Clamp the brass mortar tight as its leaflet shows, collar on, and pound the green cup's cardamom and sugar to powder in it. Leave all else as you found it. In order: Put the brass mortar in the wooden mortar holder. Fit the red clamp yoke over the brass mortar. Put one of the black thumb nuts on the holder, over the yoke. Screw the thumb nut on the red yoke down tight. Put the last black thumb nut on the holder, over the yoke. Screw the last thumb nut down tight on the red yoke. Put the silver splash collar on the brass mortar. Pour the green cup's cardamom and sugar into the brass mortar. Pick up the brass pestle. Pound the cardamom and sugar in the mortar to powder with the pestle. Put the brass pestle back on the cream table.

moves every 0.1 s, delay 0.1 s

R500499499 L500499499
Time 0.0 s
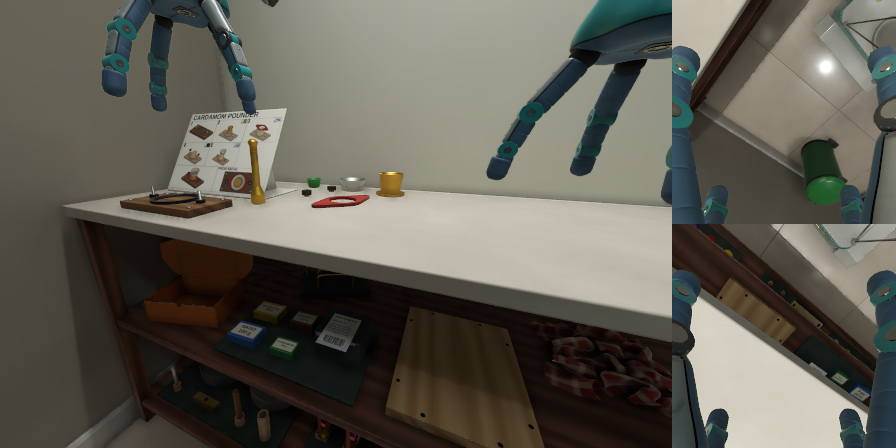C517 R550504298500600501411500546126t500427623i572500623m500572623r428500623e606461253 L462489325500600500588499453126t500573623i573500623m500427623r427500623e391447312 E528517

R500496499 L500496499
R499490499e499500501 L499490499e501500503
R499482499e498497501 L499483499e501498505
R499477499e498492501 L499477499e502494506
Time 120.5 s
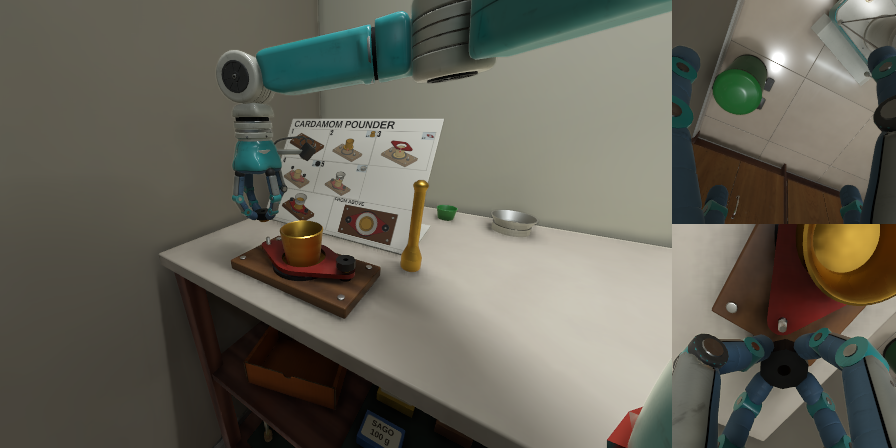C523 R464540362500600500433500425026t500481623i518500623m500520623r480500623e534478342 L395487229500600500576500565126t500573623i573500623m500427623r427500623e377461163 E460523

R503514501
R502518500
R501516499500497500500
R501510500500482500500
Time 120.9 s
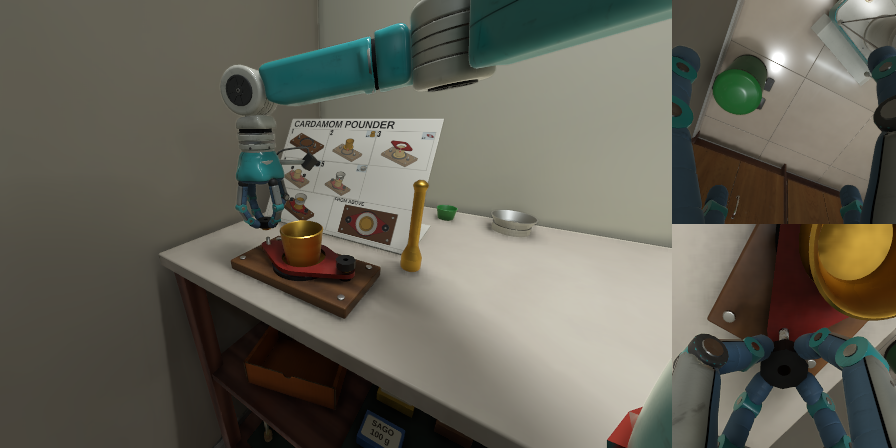C523 R465545362500600500433500425026t500481623i518500623m500520623r480500623e534481341 L395487229500600500576500565126t500573623i573500623m500427623r427500623e377461163 E460523

R500503500500467500500e498500499
R500500499499460500500
R500500499499459499500
R500501500499459499500
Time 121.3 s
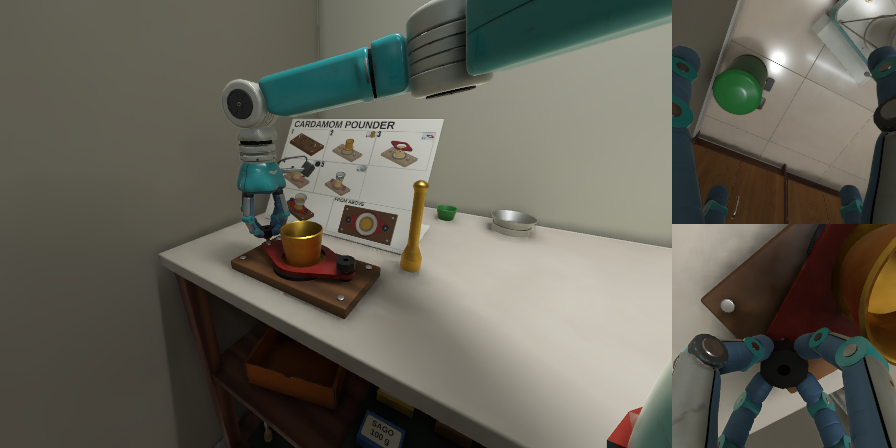C523 R465549362501600499469500405026t500481623i518500623m500520623r480500623e533482341 L395487229500600500576500565126t500573623i573500623m500427623r427500623e377461163 E460523

R500500500499459500500
R501500500498459500500
R501500500498459500500e495499500
R500500499498459500500
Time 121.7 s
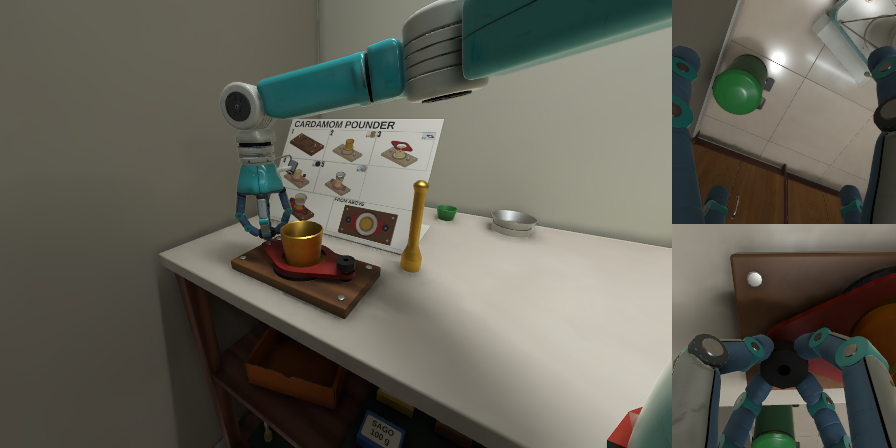C523 R465549362502600498531498405026t500481623i518500623m500520623r480500623e531484340 L395487229500600500576500565126t500573623i573500623m500427623r427500623e377461163 E460523

R500499499499461500500
R500498499499476500500
hold
R501499499500499500500
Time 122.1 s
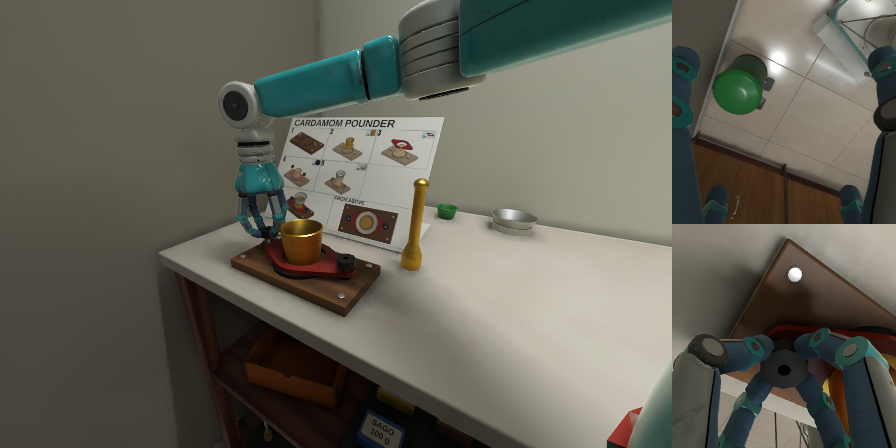C523 R465549362504600498574496433026t500481623i518500623m500520623r480500623e530483340 L395487229500600500576500565126t500573623i573500623m500427623r427500623e377460164 E460523

hold
R501499499500501500500
R501501499500506500500
R501503499500514499500
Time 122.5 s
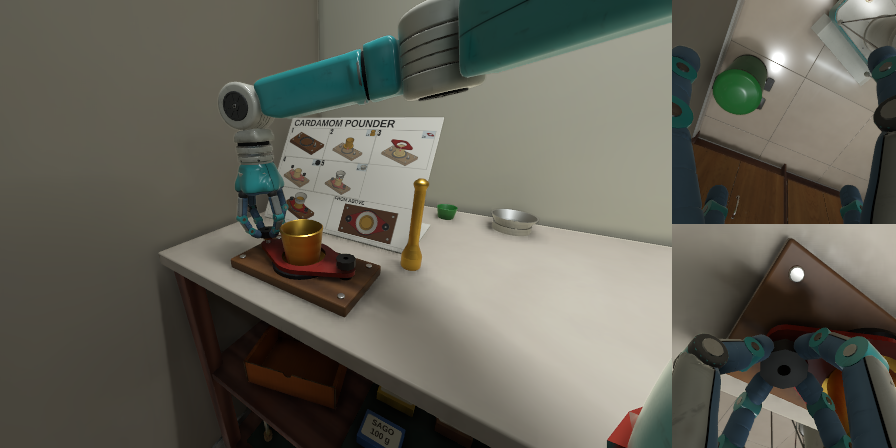C523 R465549362504600498574496433026t500481623i518500623m500520623r480500623e530483340 L395487229500600500576500565126t500573623i573500623m500427623r427500623e377460164 E460523

R501502500501531498500
R501500499502547498500e498499499
R501499499503554498500i476500486m499476487r523500487
R501499499503556498500
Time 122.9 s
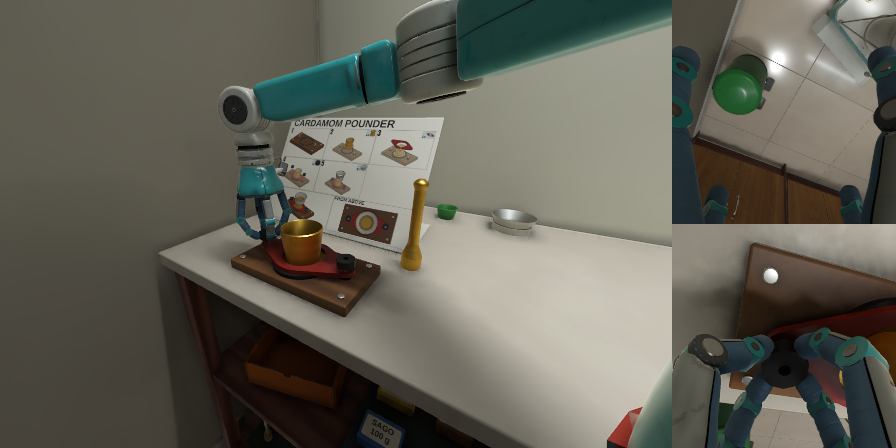C523 R465551362504600497538496408026t500481623i519500623m500520623r481500622e529484340 L395487229500600500576500565126t500573623i573500623m500427623r427500623e377460164 E460523

R501499499502556498500
R501499499502555499500e499498501
R501499499503556498500
R501499499503556498500
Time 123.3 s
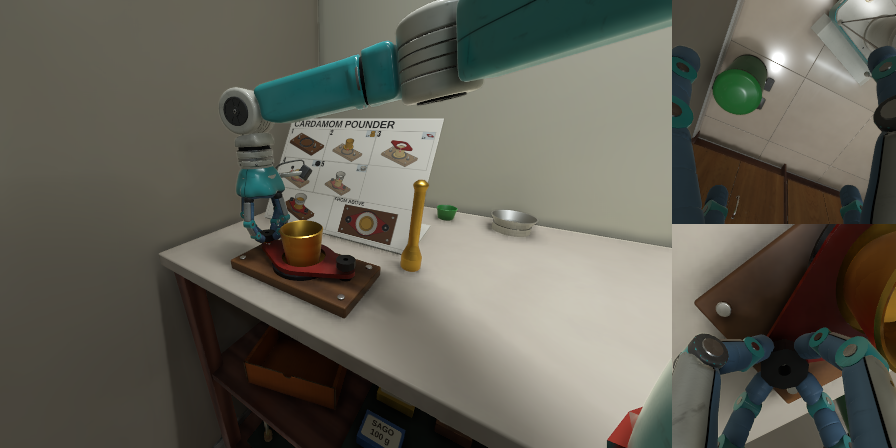C523 R465551362504600497466499406026t500481623i519500623m500520623r481500622e530483340 L395487229500600500576500565126t500573623i573500623m500427623r427500623e377461163 E460523

R500499499502556498500
R500499499502556498500
R500499499503555498500e500498499
R500499499503556498500
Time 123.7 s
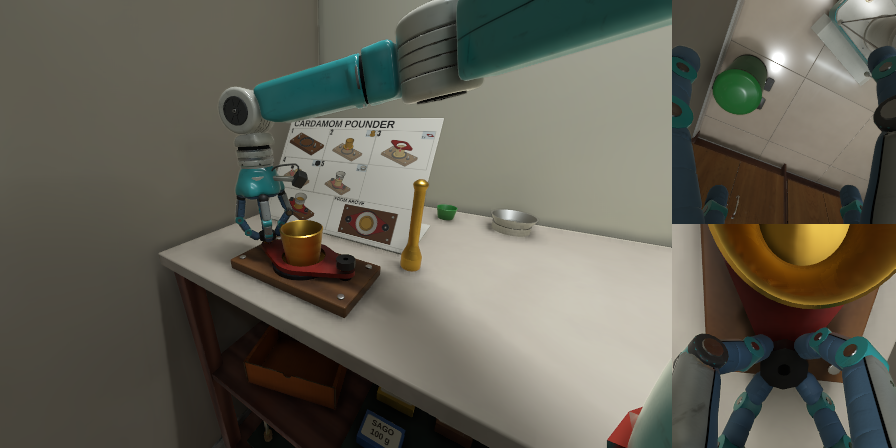C523 R465551362505600497404504473026t500481623i519500623m500520623r481500622e529484340 L395487229500600500576500565126t500573623i573500623m500427623r427500623e377460164 E460523

R500499499502556498500
R501499499502556498500e499498500
R501499499503556498500
R500499499503556498500
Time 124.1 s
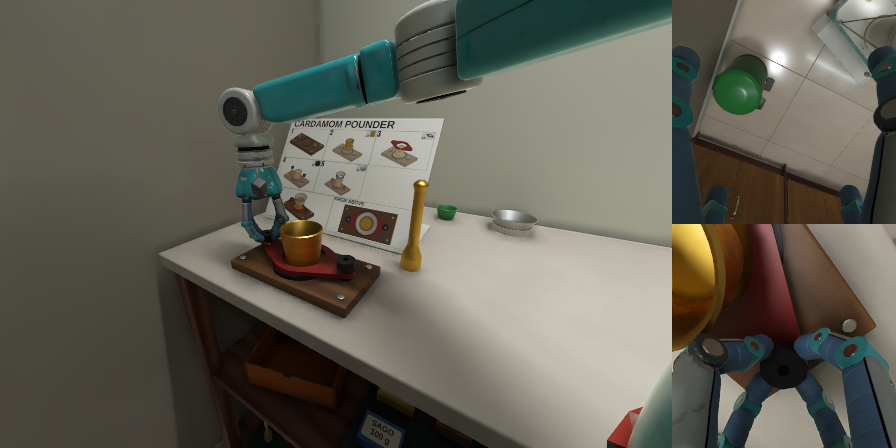C523 R465551362505600497411506545026t500481623i518500623m500520622r480500622e529483340 L395487229500600500576500565126t500573623i573500623m500427623r427500623e377461163 E460523

R501499500503555498500
R501499500503555498500
R501499500503556498500e499497500
R501499500503556498500
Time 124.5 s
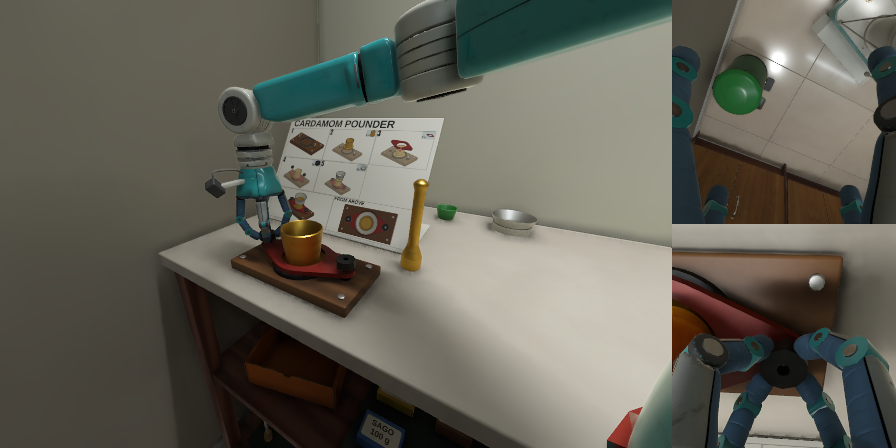C523 R465551362504600497474504597026t500481623i518500623m500520622r480500623e529483340 L395487229500600500576500565126t500573623i573500623m500427623r427500623e377460163 E460523

R501499500503556498500
R501499500503556498500i477500487m499477488
R501499500502556498500e499497499
R501499499502555498500
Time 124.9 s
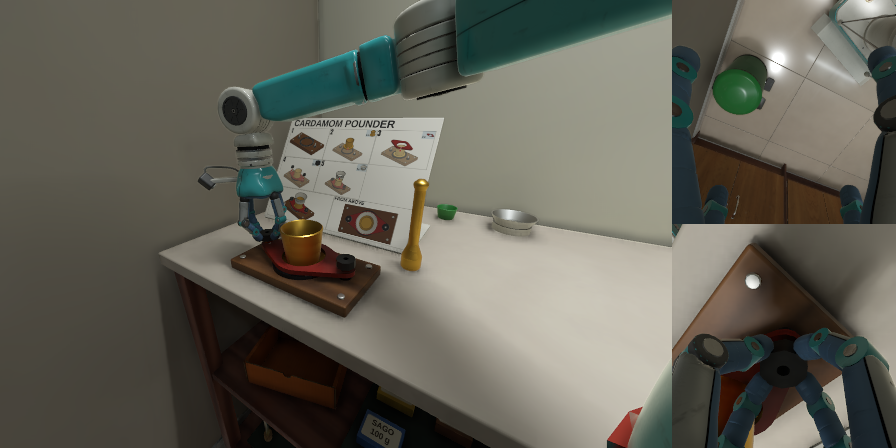C523 R464551362504600498564499577026t500481623i518500623m500520623r480500623e529482340 L395487229500600500576500565126t500573623i573500623m500427623r427500623e377460164 E460523

R501499499503555498500
R501499499503552498500t500516491m499477487
R501499499502533499500m499476487
Rm499476487
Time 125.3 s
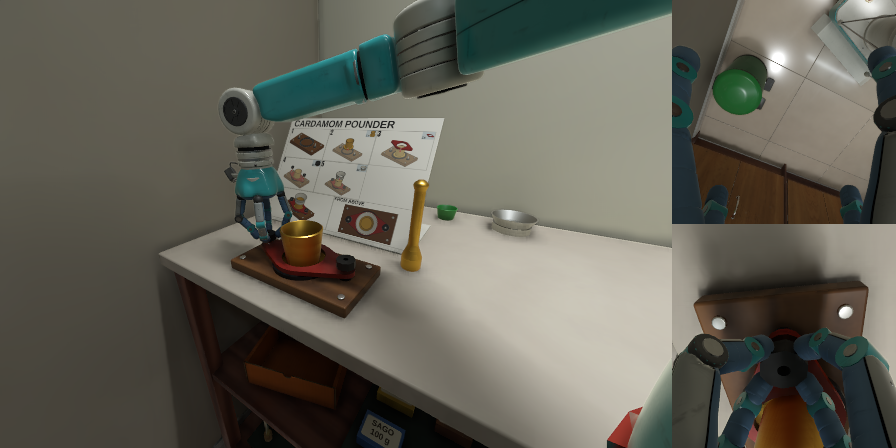C523 R464551362504600497600496506026t500481623i518500623m500520623r480500623e529482340 L395487229500600500576500565126t500573623i573500623m500427623r427500623e377461163 E460523

Rm499476487
Rm499476487
R501499499499500499500t500512494i482500491m499482491r518500491
R501498499498499498500t500504499i494500498m500493498r507500498
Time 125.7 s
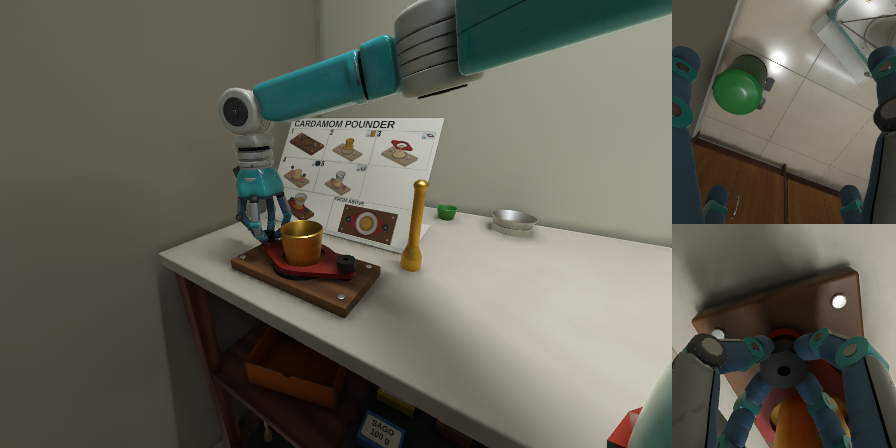C523 R465551362504600498600496495026t500481622i518500623m500520623r480500623e529482340 L395487229500600500576500565126t500573623i573500623m500427623r427500623e377461163 E460523

R501497499498494497500t500499500i501500500m500501500r499500500
R501495499497475499500t500498500i502500500m500502500r498500500
R501493499496455501500t500497499i503500499m500503499r497500499
R501493499496445502500t500497499i503500499m500504499r496500499e499496500
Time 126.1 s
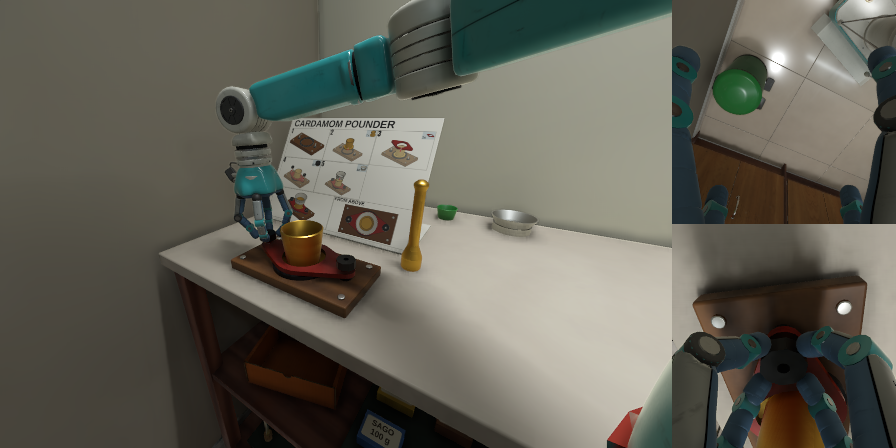C523 R465551362507600495599494512030t500479623i520500623m500522624r478500623e527482339 L395487229500600500576500565126t500573623i573500623m500427623r427500623e377461163 E460523

R500494499496444503500t500496500i506500500m500504500r496500500e500495500
R499496500496444503500i506500500
R500498500496444503500i504500501
R501499499495443503500i501500500
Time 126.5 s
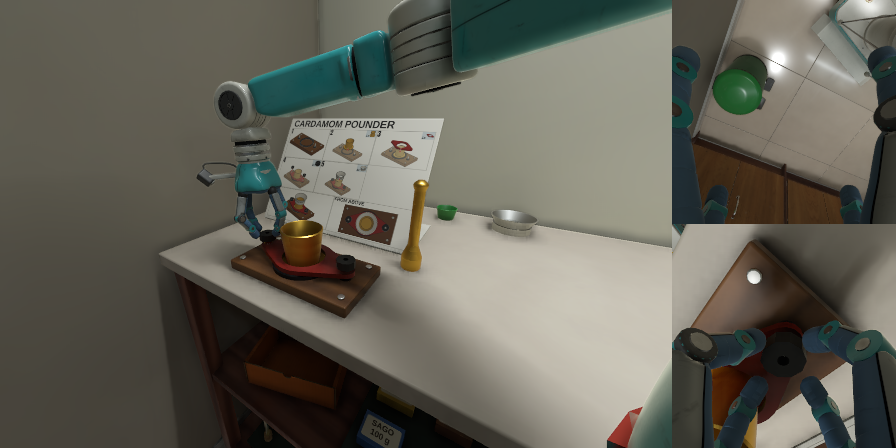C523 R465549362507600496557499582038t500475623i526500623m500526623r475500623e527481339 L395487229500600500576500565126t500573623i573500623m500427623r427500623e377461164 E460523

R501498499495443503500r499500500
R501499499496444503500e498499501
R500499499496444503500
R500498500496443503500
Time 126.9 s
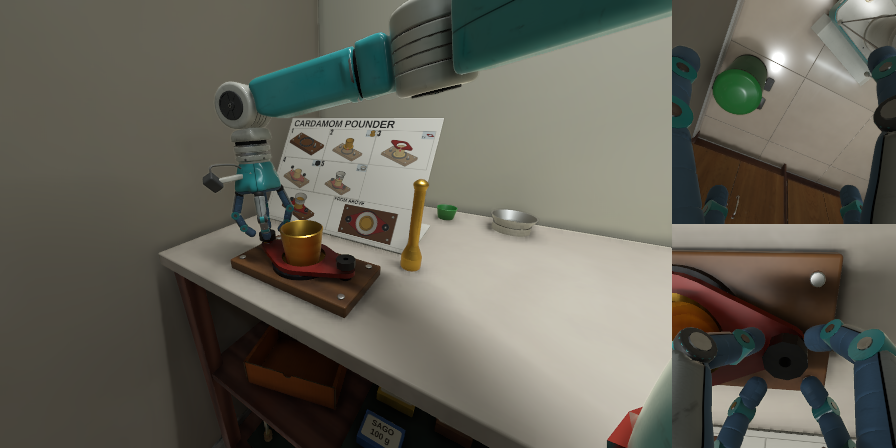C523 R465549362507600495465507593039t500474623i527500623m500526623r474500623e527482339 L395487229500600500576500565126t500573623i573500623m500427623r427500623e377460163 E460523

R501498500496443503500
R501499500496444502500
R501499499496444502500e497499500
R500499499496444503500
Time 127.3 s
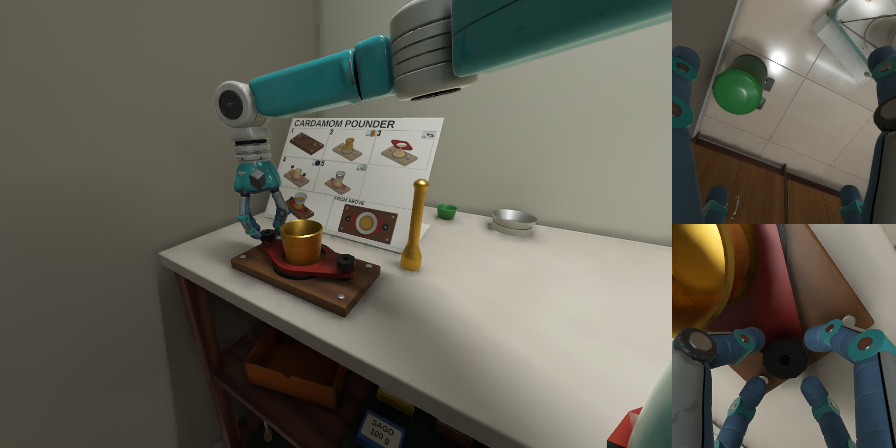C523 R465549362508600496406509534039t500474623i527500623m500526623r473500623e527483339 L395487229500600500576500565126t500573623i573500623m500427623r427500623e377460164 E460523

R500498499495444503500
R501498499495443503500
R501498499496443503500
R501499500496444503500e499498500
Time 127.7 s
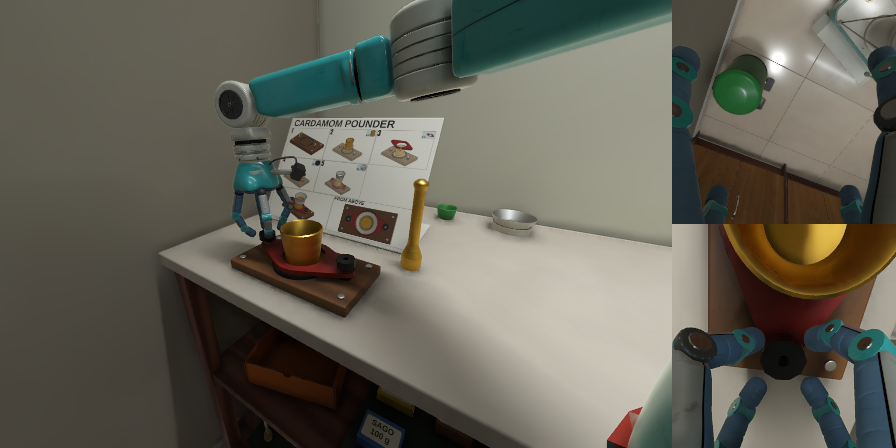C523 R465549362507600495408505461039t500474623i527500623m500526623r473500623e527483339 L395487229500600500576500565126t500573623i573500623m500427623r427500623e377460164 E460523

R500498500496444503500
R500498499496443503500
R501500498496443502500
R501500499496444503500
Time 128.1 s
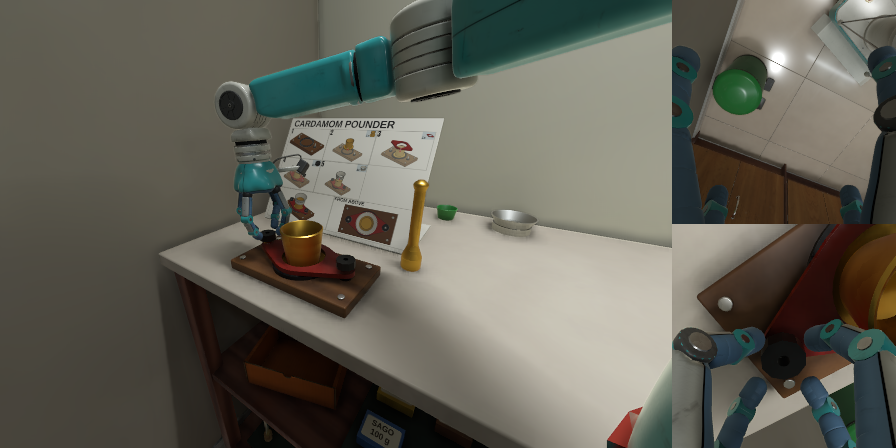C523 R465549362507600495480497402039t500474623i527500623m500526623r473500623e528483339 L395487229500600500576500565126t500573623i573500623m500427623r427500623e377461164 E460523

R500501500496444503500e499500500
R501503500496443503500
R500503499496447503500
R501502499497467501500
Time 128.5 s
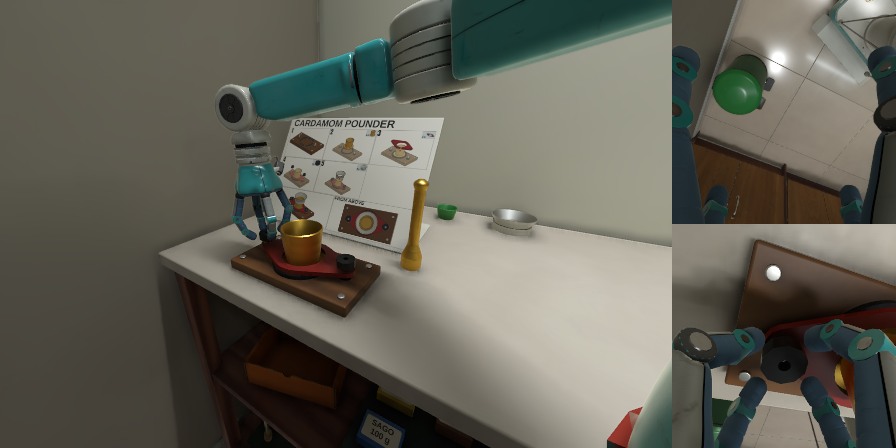C523 R465550362507600496560492421039t500474623i527500623m500526623r473500623e527484339 L395487229500600500576500565126t500573623i573500623m500427623r427500623e377460164 E460523

hold
hold
hold
R501499500501501502500t500504500i495500500m500495500r505500500
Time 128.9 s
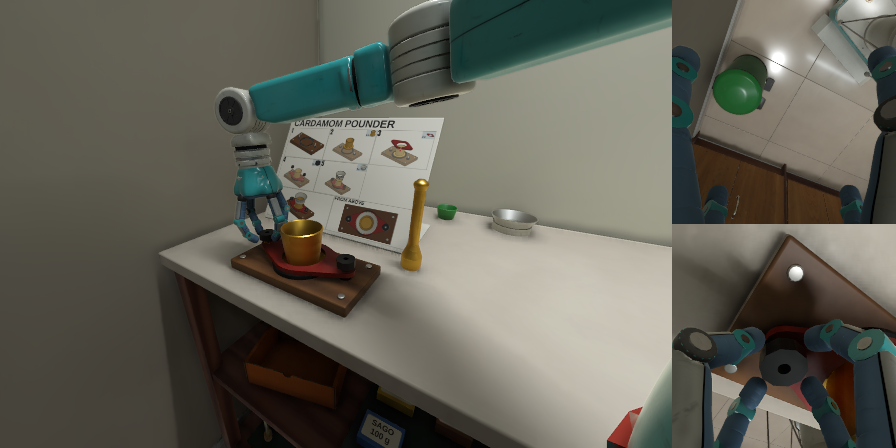C523 R465551362508600495574491434039t500474623i527500623m500526623r473500623e527485338 L395487229500600500576500565126t500573623i573500623m500427623r427500623e377460164 E460523

R501499499502503502500
R501499499501505501500t500504500m500495500
R500499499501509500500t500504500i495500500m500495500r505500500
R500498500502527499500t500504500i495500500m500495500r505500500
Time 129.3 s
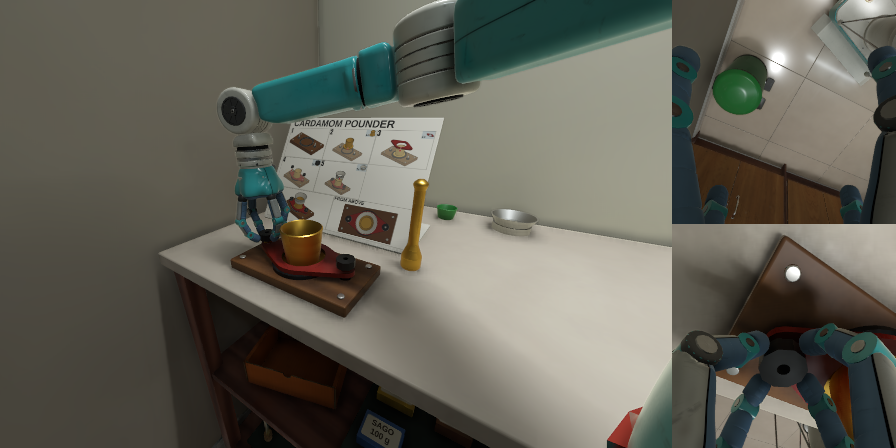C523 R465551362506600496570493429030t500478623i522500623m500522623r478500623e529485339 L395487229500600500576500565126t500573623i573500623m500427623r427500623e377460164 E460523

R500498499503545499500t500502500i495500500m500497500r505500500e501497500
R501499499503554498500t500503499i495500498m500494498r505500498
R501499500503556498500t500509496i486500493m500485493r514500493
R501499500503556498500t500516492i478500487m500477487r522500487
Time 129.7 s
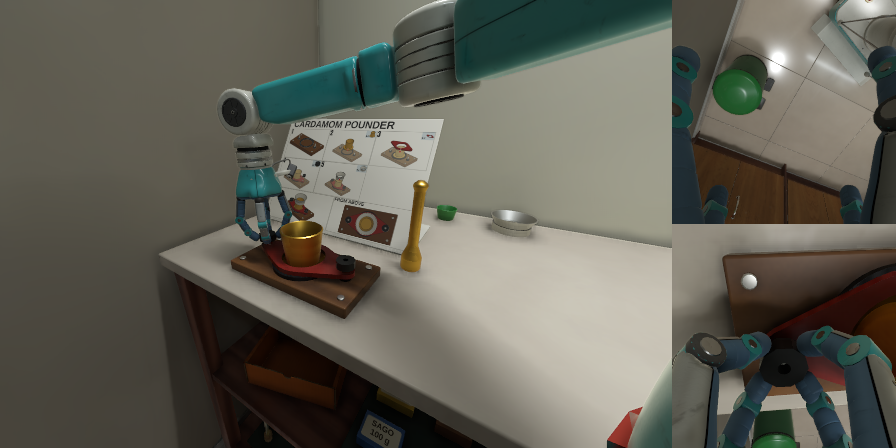C523 R465551362506600496510496401028t500479623i521500624m500520624r479500624e529484339 L395487229500600500576500565126t500573623i573500623m500427623r427500623e377461163 E460523

R501499500504556498500t500517491i476500486m500475485r524500486e499498501
R501498500504556498500i477500487m500476486r523500487
R501498500503556498500t500515492m500477487r522500488
R501498500503557498500
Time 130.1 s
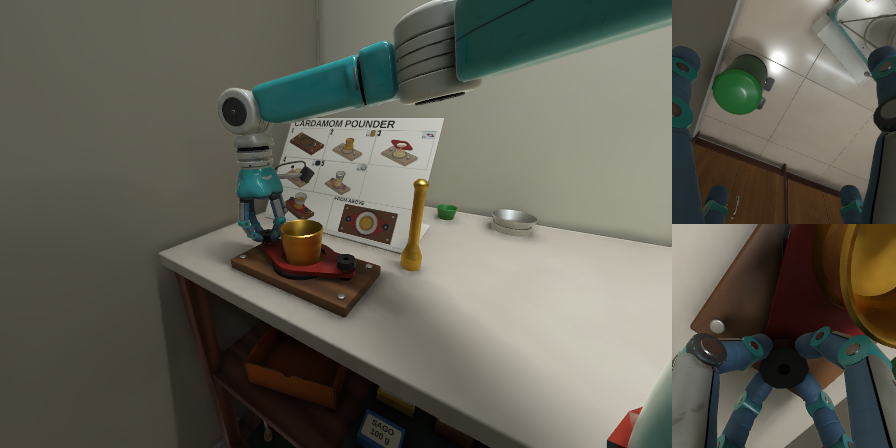C523 R465551362505600497433501426025t500480623i519500623m500519622r481500622e529484339 L395487229500600500576500565126t500573623i573500623m500427623r427500623e377460164 E460523

R501498500503556497500e498498499
R501498500503556497500
R501498499504556497500
R501498499504556498500
